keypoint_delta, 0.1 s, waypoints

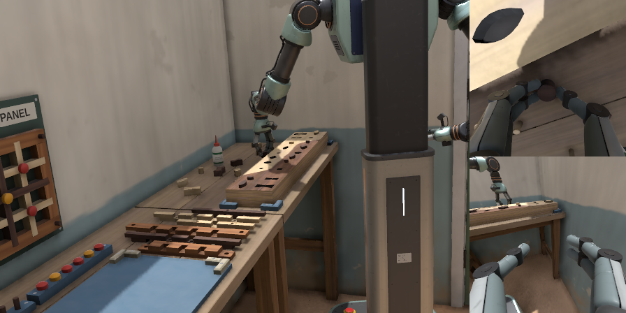R 696 460 1936, -72 21 66, 67 0 74, 58, tips 0 -38 146, 12 37 147, -12 37 147. L 83 489 2065, 0 100 1, -75 1 -66, 22, tips 0 20 145, 12 -19 146, -12 -20 147. Base. Camera 534, -2 23 97, 100 9 0

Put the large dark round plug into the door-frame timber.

R500499499504502504498502497t500500500i500501501m500500500 L526462473512500508490500488t500494498i500505499m500505498
